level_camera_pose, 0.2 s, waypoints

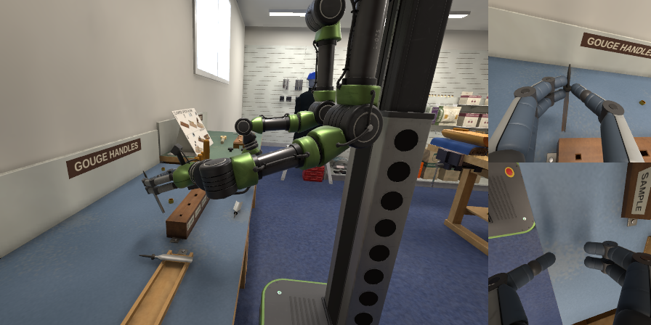R 17 357 970, -23 97 -2, -97 -23 12, 38, tips 0 -28 129, 12 27 130, -12 27 130. L -243 236 592, -93 31 20, 18 -10 98, 5, tips 0 11 145, 12 -12 146, -12 -12 146. Base. Camera 1185, 1 28 96, 100 -4 0
R504589493477597498403477512038t500500500i500500500m500500500 L439559398407531520518490598005t500500500i500500500m500500500 B500500500

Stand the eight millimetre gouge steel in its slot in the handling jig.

R501590474481598496403482513038t500500501 L451558403402512515514495599000t500492496i500507498m500508497
